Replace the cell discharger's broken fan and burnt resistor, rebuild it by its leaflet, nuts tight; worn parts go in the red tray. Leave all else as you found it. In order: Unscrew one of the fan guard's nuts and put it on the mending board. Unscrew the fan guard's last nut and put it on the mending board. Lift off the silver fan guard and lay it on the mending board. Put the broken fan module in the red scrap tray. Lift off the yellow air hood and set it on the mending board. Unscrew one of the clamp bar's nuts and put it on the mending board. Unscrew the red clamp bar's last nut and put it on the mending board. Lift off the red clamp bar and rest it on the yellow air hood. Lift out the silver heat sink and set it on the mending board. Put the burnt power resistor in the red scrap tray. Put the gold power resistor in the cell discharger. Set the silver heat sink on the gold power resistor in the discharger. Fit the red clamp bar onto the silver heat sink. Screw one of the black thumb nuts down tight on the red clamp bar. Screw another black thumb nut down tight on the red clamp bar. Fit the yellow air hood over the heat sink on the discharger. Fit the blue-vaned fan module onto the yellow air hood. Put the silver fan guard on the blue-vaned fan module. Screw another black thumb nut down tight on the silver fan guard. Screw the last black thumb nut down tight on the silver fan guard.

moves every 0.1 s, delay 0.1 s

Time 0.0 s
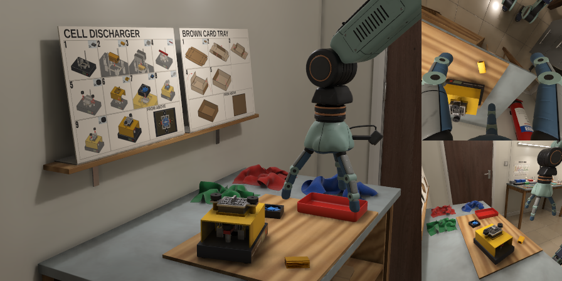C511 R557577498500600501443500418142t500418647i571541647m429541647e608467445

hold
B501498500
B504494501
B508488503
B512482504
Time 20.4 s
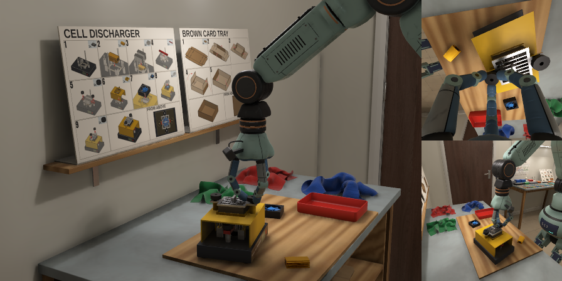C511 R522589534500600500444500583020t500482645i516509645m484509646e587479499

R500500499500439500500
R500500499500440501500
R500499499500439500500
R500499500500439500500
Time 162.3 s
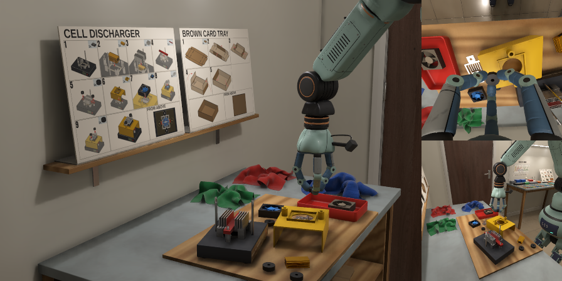C511 R568593560499600499406499466020t500483646i517509646m484509646e605472507

R540532508500527499500
R534537507500526499500
R527537506501523499500
R517532504501514499500
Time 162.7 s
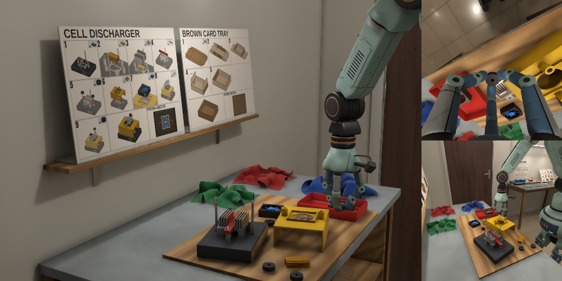C511 R583608564500600500400500503020t500483646i517509646m484509646e606476516

R508527501500506499500
R502518500
R500511500t500508496i488492493m511495495
Rt500503499i496497498m504498499
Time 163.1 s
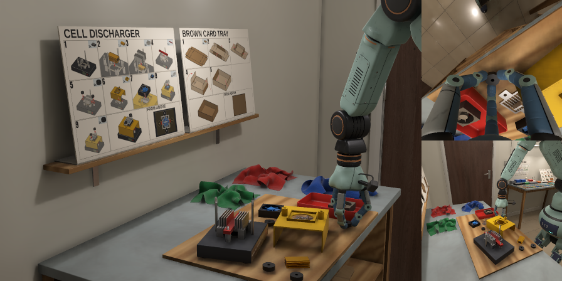C511 R585617564500600499400500509020t500483646i517509646m484509646e603481521

R500500500t500499500i501501500m499501500
Rt500497500i503502500m497502500
Rt500496500i503502500m496502500
hold
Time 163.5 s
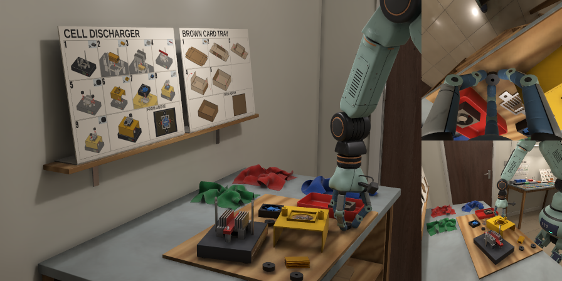C511 R585617564500600500400500509026t500480646i519511646m482510646e603481521

Rt500497500
R500498500m499501500
R500491500t500498500m499501500
R500482500
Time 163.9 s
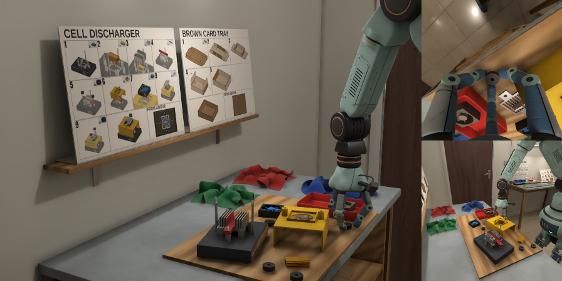C511 R585616564500600500400500509031t500477646i520512647m480511646e603481521

R500471500i501500500
R500463500
R500458500
R499459500500501500500
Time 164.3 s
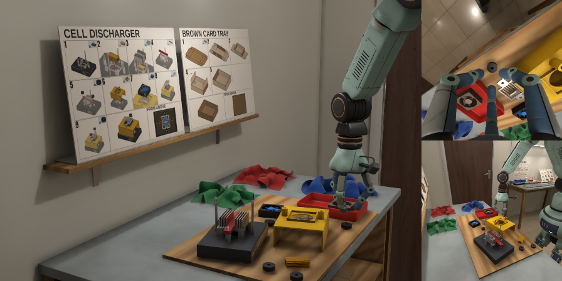C511 R585600564500600500400500509032t500476646i521512647m479512646e609473511

R494461498
R487464494t500494500i505504500m494504500
R475475488499502500500t500482500i516510500m484510500
R463487483499504500500t500471500i525515500m475515500
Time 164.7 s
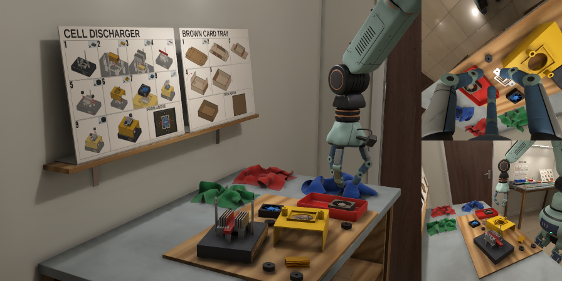C511 R580586561500600500401500511045t500469646i526515647m474515646e612468502

R456496480500504500500t500465500i531518500m469518500
R452499478500504500500t500463500i534519500m466519500
R452500477500504500500t500464496i533519495m467519495
R452500477500505501500t500478496
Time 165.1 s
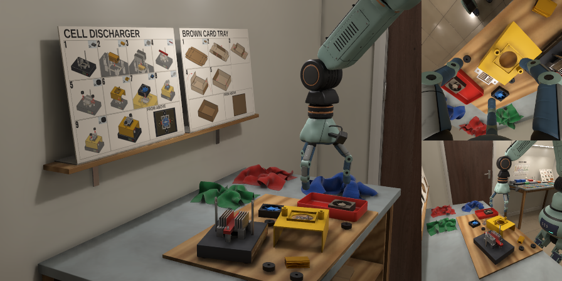C511 R560584552501600500401501517135t500423647i565538647m435538647e605469500

R451501477499505501500t500488497
R451502477499504501500t500494498
R452507478500504501500
R454513478500505501500t500500499
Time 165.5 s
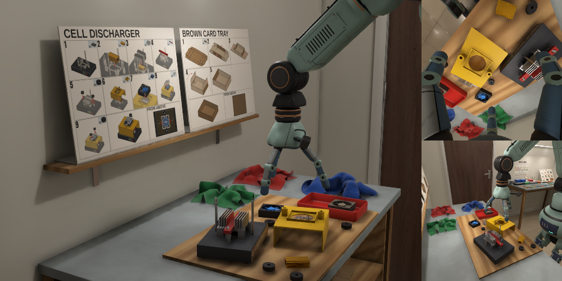C511 R539585542501600500403500524142t500410643i576544643m424544642e596473499

R459520480500505501500
R466523484500504501500
R475521489
R485514493499501500500
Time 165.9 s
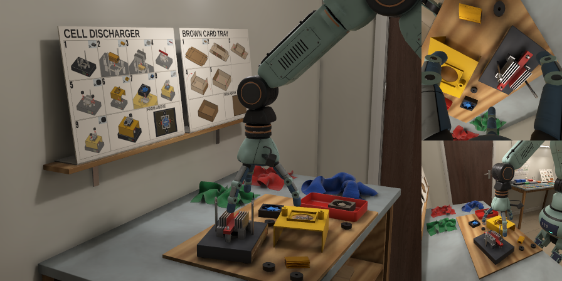C511 R523594535500600500404500530142t500411642i577544643m424544642e585481500

R493507497
hold
R500500500500500501500
hold
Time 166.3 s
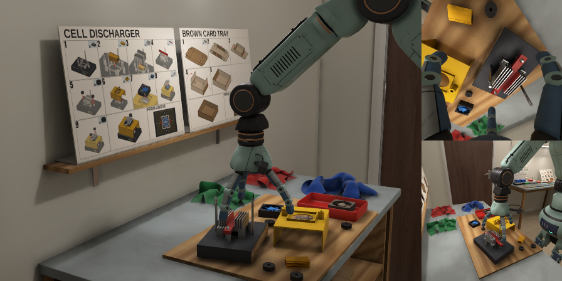C511 R522596534501600500405501530142t500411642i577544643m424544642e583482501

R500501500
R500506500
R500512500
R500515500
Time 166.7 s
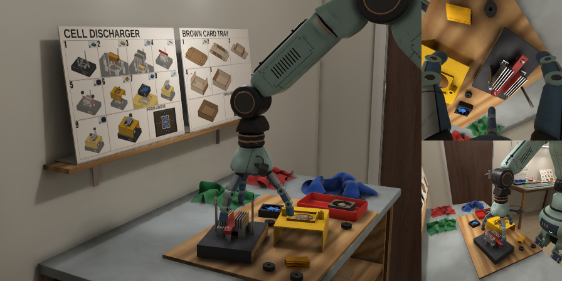C511 R522598534500600500405500530142t500411642i577544643m424544642e583482501

R500515499
R500513499
R500511500t500506504i496498503m502499503
R499506500t500512504i491495504m508496504
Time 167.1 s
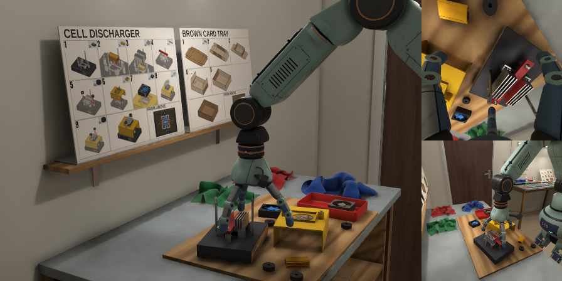C511 R522604534500600500405500530142t500411642i577544643m424544642e581485502

R498502501i491495504m509495504
R498500501t500508501i491495502m510494502
Rt500502500i498499501m502499501
R498500500t500501500
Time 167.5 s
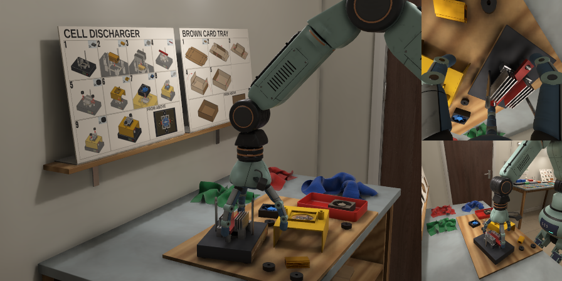C511 R521605534500600500405500530141t500424646i569539646m430539646e580486503

Rt500497500i496499502m505498502
Rt500495500i490495503m511495503
Rt500499501i486493504m516492504
Rt500503502i484492504m516492504
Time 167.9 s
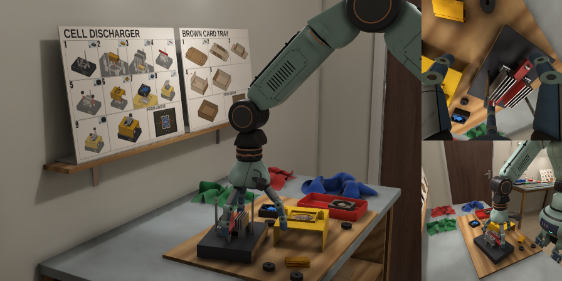C511 R520605534500600500405500530141t500420647i569537647m431537646e579486503

hold
R500500500
R500498500t500501500
R500492500
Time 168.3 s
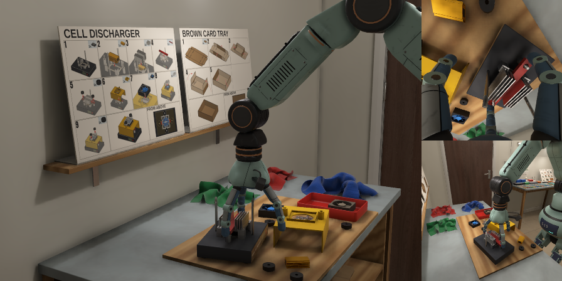C511 R520605534500600500405500530137t500424648i569535647m432536647e579486503

R501484500
R502475500
R506468502
R516464505
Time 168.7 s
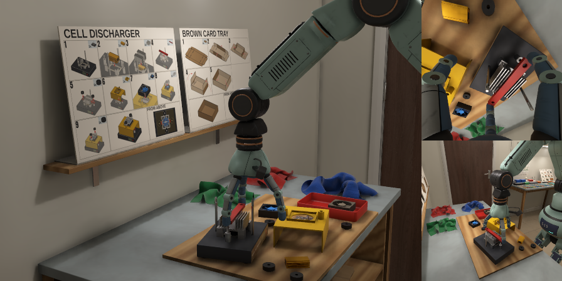C511 R521594534500600500405500530136t500425648i569534647m432534647e584481501

R527469508m516496503
R535480510
R541493511
R544506513
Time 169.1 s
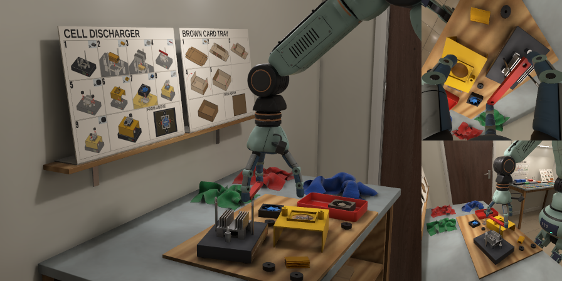C511 R533585538500600500405500530136t500425648i569534647m432533647e593475499

R546515514
R546519513
R542519512
R536518510
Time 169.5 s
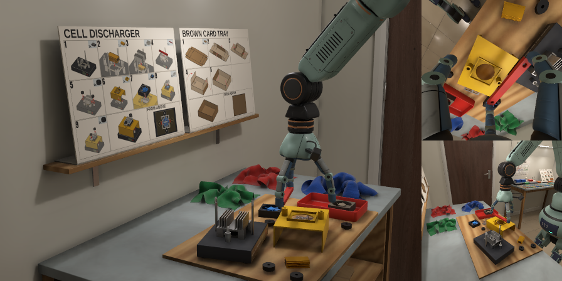C511 R553592543500600499405500530136t500425648i569534647m432533647e600471500

R526519507
R513521503
R504520501
R501515500
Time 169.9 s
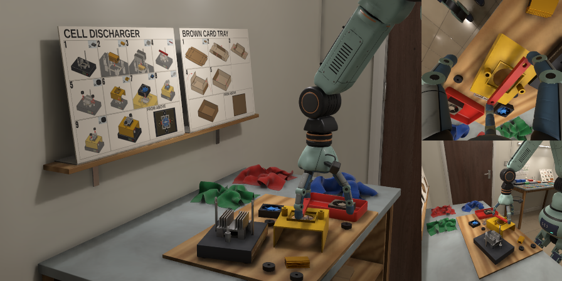C511 R562602546500600499405500530136t500425648i569534647m432533647e600473504

R500508500t500499500i486496503m513496503
Rt500495498i494500501m505501501
R500500500t500489496i504506498m495507498
Rt500488495i509509496m490510496
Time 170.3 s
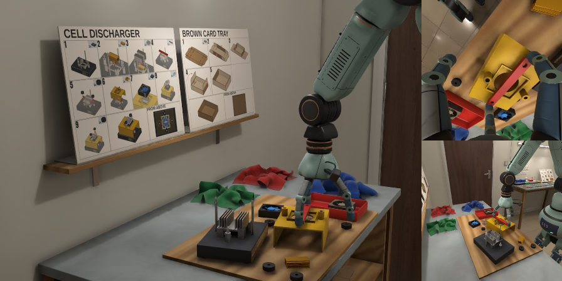C511 R562604546500600500405500530138t500422647i569534647m431533647e600474505

Ri509510495m491510495
Rt500496498i505507497m494507497
Ri501503499m499503499
hold
